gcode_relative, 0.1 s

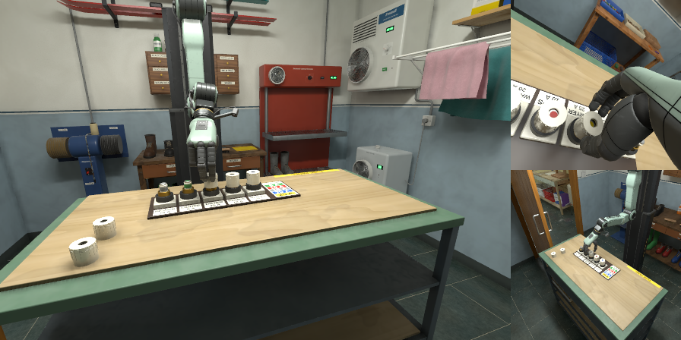R 533 -29 97, -1 0 -100, 96 -29 0, 46, tips 19 23 148, 31 89 150, 8 89 150, -13 48 80. Base. Camera 1236 -121 300, -91 31 -27, 32 95 -2

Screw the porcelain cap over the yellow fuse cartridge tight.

G91 G1 X1.0 Y-0.6 Z0.1 A-0.1 B-0.4 C6.0 S46.7
